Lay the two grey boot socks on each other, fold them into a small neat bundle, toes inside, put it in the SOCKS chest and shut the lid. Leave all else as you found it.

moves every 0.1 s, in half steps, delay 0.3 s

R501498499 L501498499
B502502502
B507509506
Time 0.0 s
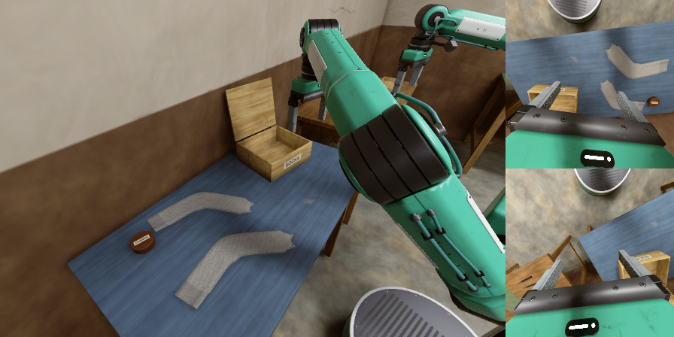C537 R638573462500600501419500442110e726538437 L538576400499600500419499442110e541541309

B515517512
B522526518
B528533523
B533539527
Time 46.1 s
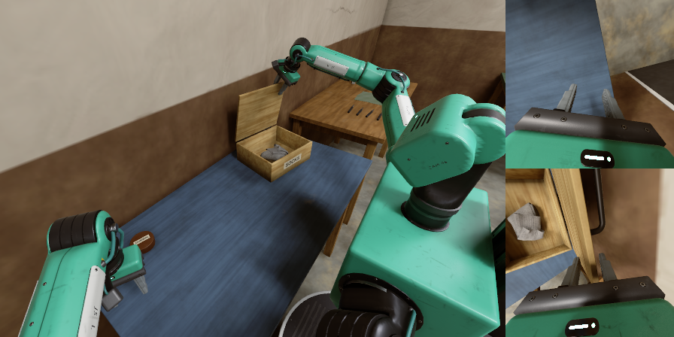C537 R531594519464584541445445563031e639576468 L429633311501600500410501456051e460590223

R552556441512500511500e576572489
R549564446512500511500
R543568452512500511508
R537570459510500510500
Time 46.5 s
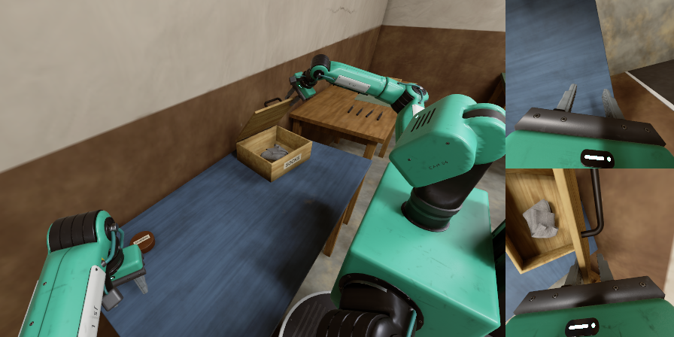C537 R544604505457576549450435557028e658592466 L429633311501600500410501456051e460590223

R530570467508500506505
R524566475507500505500
R519558479504500505505
R514548483503500503500
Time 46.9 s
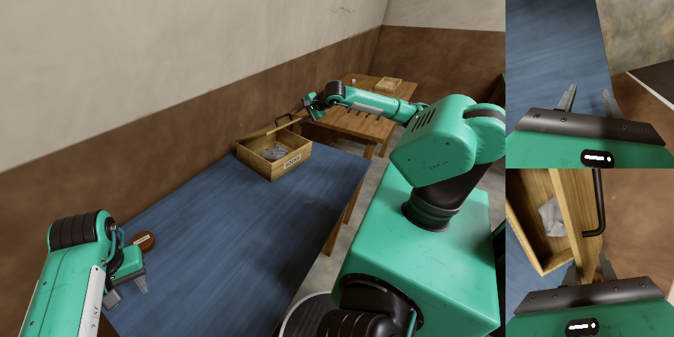C537 R552620495451567556456426551043e670609461 L429633311501600500410501456051e460590223

R513538487
R511526488
R511516488
R510510490
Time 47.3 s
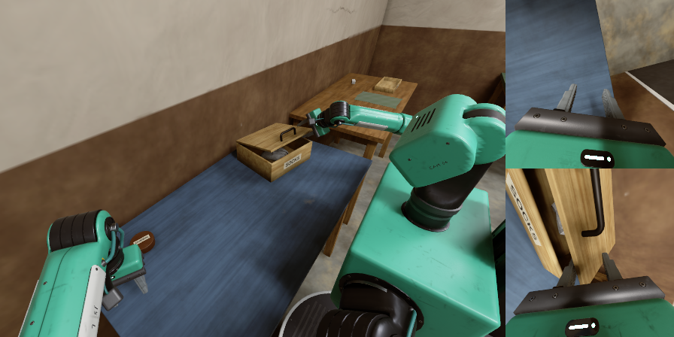C537 R556632491449564558458423548048e676616458 L429633311501600500410501456051e460590223

R508506491500500500503
hold
R503498497
hold
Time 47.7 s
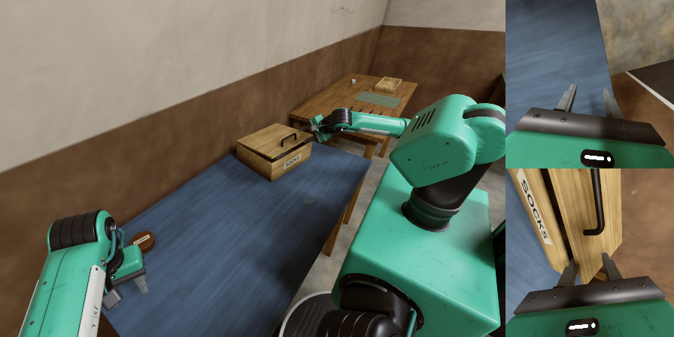C537 R558636489450564558458423548048e678619456 L429633311501600500410501456051e460590223

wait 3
R502500499
R503502497
R503504497
R505506496
hold
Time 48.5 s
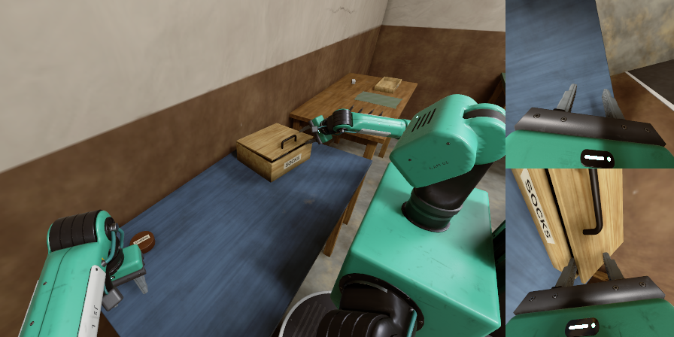C537 R558636489450564558458423548050e678619456 L429633311501600500410501456051e460590223

R505504493
hold
R506506492
hold
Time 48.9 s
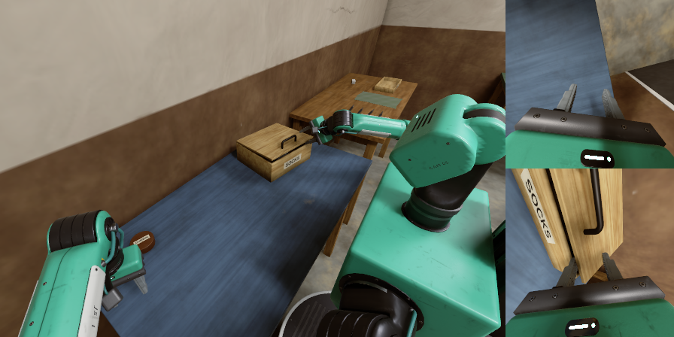C537 R558636488449563558458423548049e678619456 L429633311501600500410501456051e460590223

R508504494
hold
R508506494
hold
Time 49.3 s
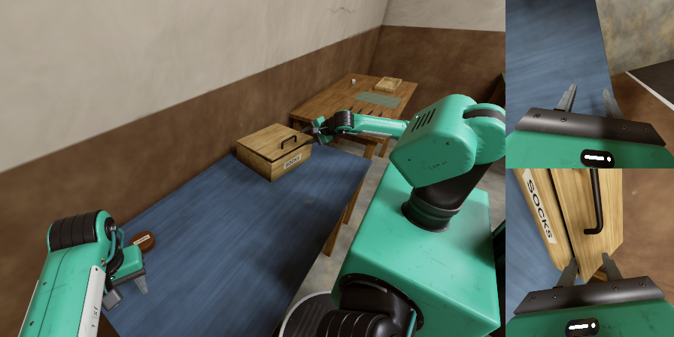C537 R559636488449563558458422547049e679620455 L429633311501600500410501456051e460590223

R505502496
R503498495
R503500495
R503504495
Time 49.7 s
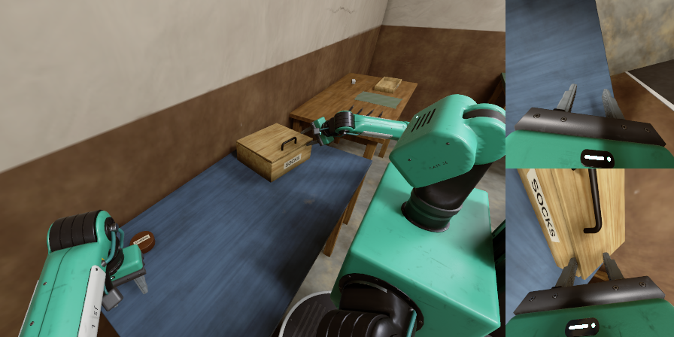C537 R560638487449564558458423548051e679621455 L429633311501600500410501456051e460590223

R505506496
R505506496
R505504496
R503502497
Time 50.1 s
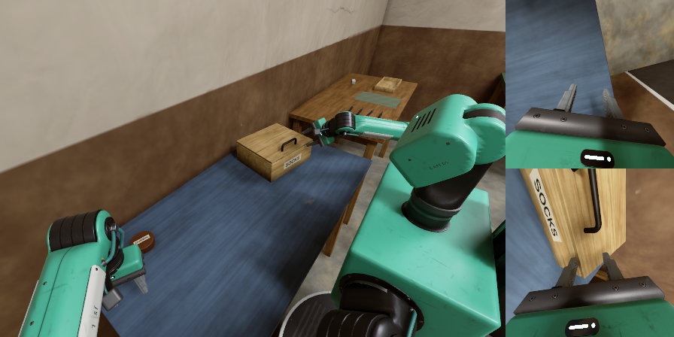C537 R560638486450564558458423548051e680621454 L429633311501600500410501456051e460590223

hold
hold
hold
R506492492
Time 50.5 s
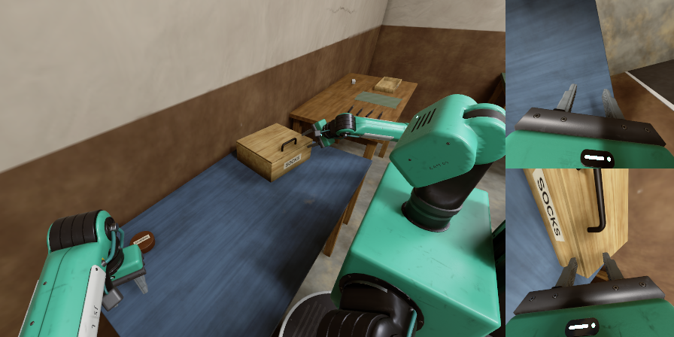C537 R561639486450564558458423548051e680622454 L429633311501600500410501456051e460590223

R513484484
R515472480499500498500
R512460483496500495500
R507446489492500494500
R503436495491500492512
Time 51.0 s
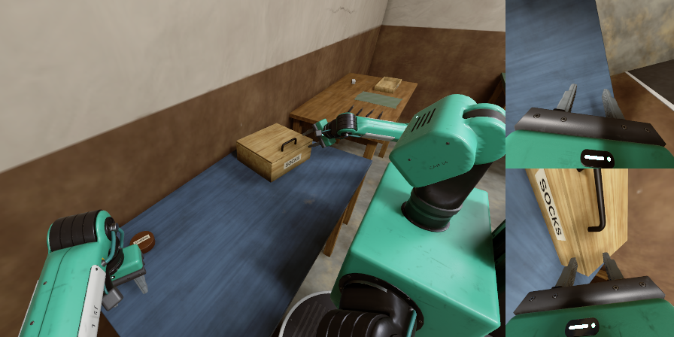C537 R563637484450564558458423548051e681623453 L429633311501600500410501456051e460590223

R502430499490500490500
R501430502490500490520
R500438500491500492500
R500452500492500494500
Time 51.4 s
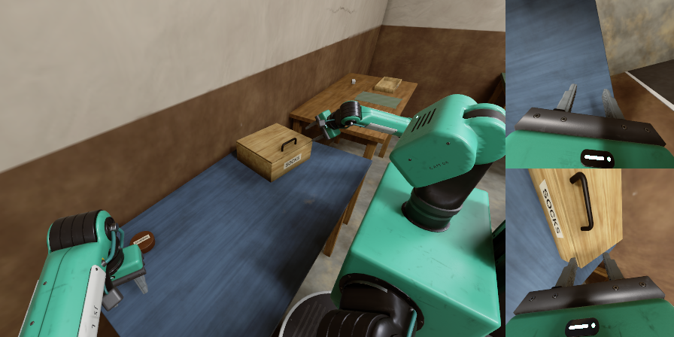C537 R564625482453570554454429553063e676616457 L429633311501600500410501456051e460590223

R500472500
hold
R503498500500500500500
hold
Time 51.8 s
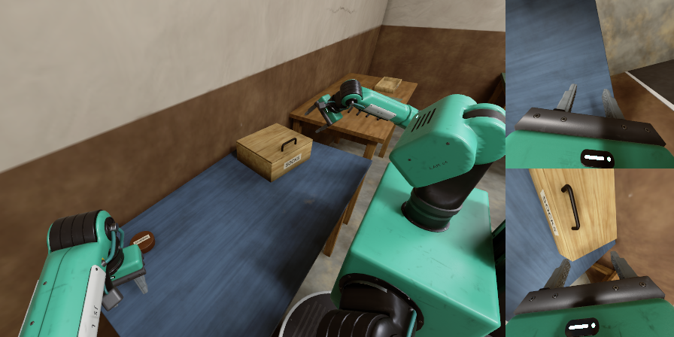C537 R563613482457576549450435558080e672609460 L429633311501600500410501456051e460590223

hold
hold
hold
hold
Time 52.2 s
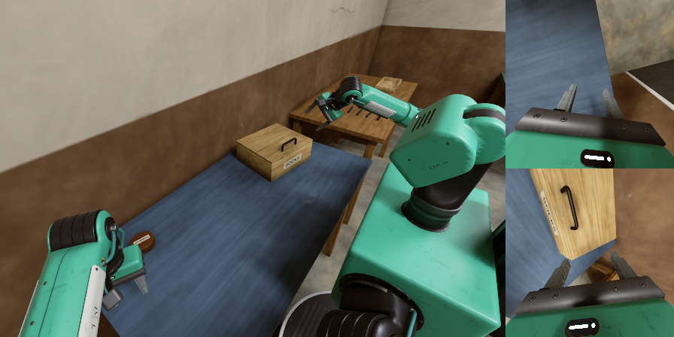C537 R564613482458577548450436558080e672609460 L429633311501600500410501456051e460590223

hold
hold
hold
hold
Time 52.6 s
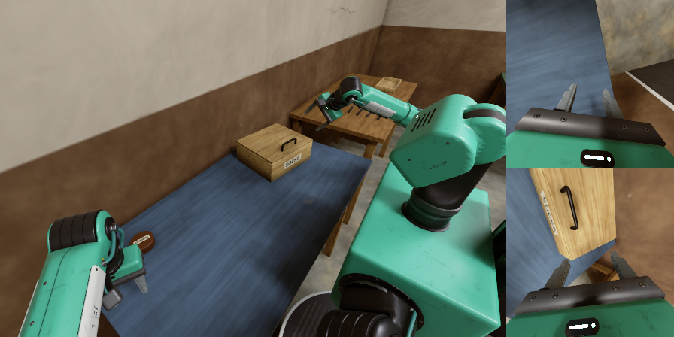C537 R563613482458577548450436558080e672609460 L429633311501600500410501456051e460590223

hold
hold
hold
hold
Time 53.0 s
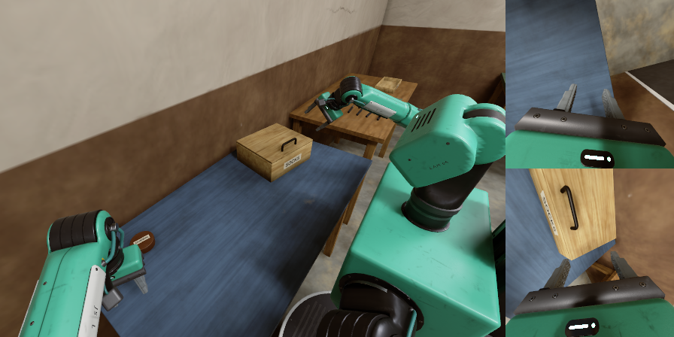C537 R563613482458577548450436558080e672609460 L429633311501600500410501456051e460590223

done
